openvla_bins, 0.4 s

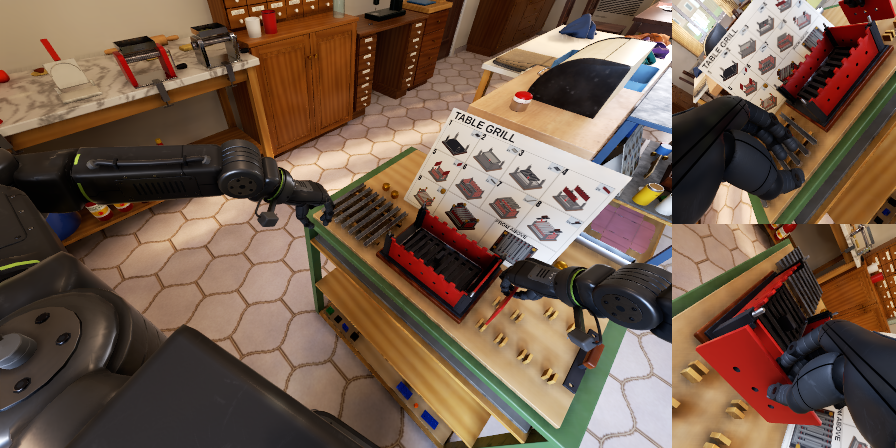R 361 139 553, 20 51 84, -67 -55 50, 0, tips 13 33 104, 20 46 105, 5 46 105, -8 34 51, -17 33 46. L -38 -5 568, 9 62 78, -89 40 -21, 16, tips 13 -25 104, 20 -53 105, 5 -54 105, -8 -34 55, -18 -33 50. Base. Head 29 49. Camera 639, 0 -66 -75

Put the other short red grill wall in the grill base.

123 90 95 128 128 128 0 128 128 128 128 128 128 128 128 128 128 128 126 128 129 126 128 128 128 128 128 128 52 128 128 128 128 128 128 128 128 128 128 128 128 128 128 128 128 128 128 128 128
